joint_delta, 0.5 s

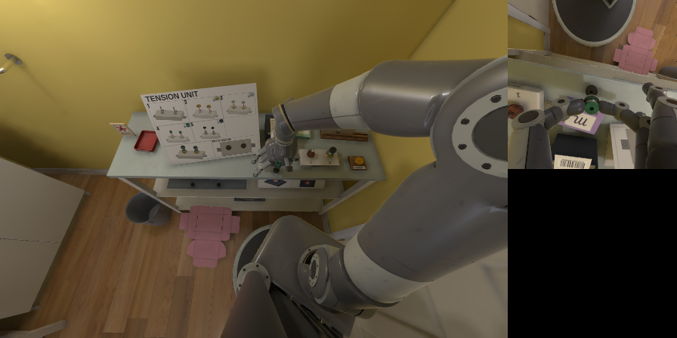R joints -17 14 33 129 -24 47 -84, 332 292 64, 0 0 -100, -65 76 0, 20, tips 0 -24 159, 30 95 176, 0 19 160, -30 94 176. Torso joints 684. Camera -8 190 712, 37 24 -90, 54 -84 0

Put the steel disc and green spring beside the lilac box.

R494518493505490475519486t500509495i500500500m500486493r500500499
